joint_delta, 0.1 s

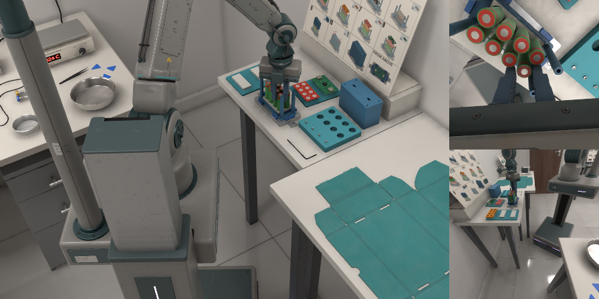R joints 11 38 -39 115 37 40 -58, 402 -300 883, 0 0 -100, -25 -97 0, 21. Torso joints 524. Base. Camera -835 -232 1899, 71 6 -70, 2 -100 -6

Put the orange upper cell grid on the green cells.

R500500500500500500500511 B500500500
